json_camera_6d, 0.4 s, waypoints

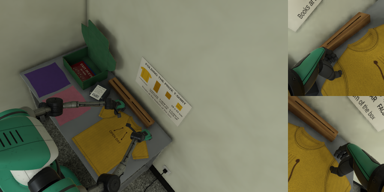R -15 296 1622, -20 54 82, 73 -48 49, 38, tips 15 20 124, 21 73 125, 4 73 125, -12 74 122, -28 77 110. L -185 117 1706, -20 53 82, -75 45 -48, 39, tips 15 -20 124, 21 -73 125, 4 -74 125, -12 -74 121, -27 -77 109. Base. Camera 1534, 19 -53 -82
{"right": {"position": [-0.015, 0.296, 1.622], "rotation": [-0.652, -0.695, 0.302, 0.733, -0.475, 0.487], "gripper": 0.038, "thumb": [0.015, 0.020, 0.124], "index": [0.021, 0.073, 0.125], "middle": [0.004, 0.073, 0.125], "ring": [-0.012, 0.074, 0.122], "little": [-0.028, 0.077, 0.110]}, "left": {"position": [-0.185, 0.117, 1.706], "rotation": [0.627, 0.717, -0.305, -0.752, 0.455, -0.478], "gripper": 0.039, "thumb": [0.015, -0.020, 0.124], "index": [0.021, -0.073, 0.125], "middle": [0.004, -0.074, 0.125], "ring": [-0.012, -0.074, 0.121], "little": [-0.027, -0.077, 0.109]}, "base": [0.000, 0.000, 0.000]}

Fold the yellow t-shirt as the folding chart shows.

{"right": {"position": [-0.018, 0.297, 1.636], "rotation": [-0.643, -0.701, 0.308, 0.742, -0.470, 0.478], "gripper": 0.038, "thumb": [0.015, 0.020, 0.124], "index": [0.021, 0.072, 0.125], "middle": [0.004, 0.073, 0.125], "ring": [-0.012, 0.074, 0.122], "little": [-0.028, 0.076, 0.109]}, "left": {"position": [-0.181, 0.125, 1.716], "rotation": [0.643, 0.707, -0.295, -0.738, 0.470, -0.484], "gripper": 0.039, "thumb": [0.015, -0.020, 0.124], "index": [0.021, -0.073, 0.125], "middle": [0.004, -0.074, 0.125], "ring": [-0.013, -0.075, 0.121], "little": [-0.027, -0.077, 0.109]}, "base": [0.000, 0.000, 0.000]}
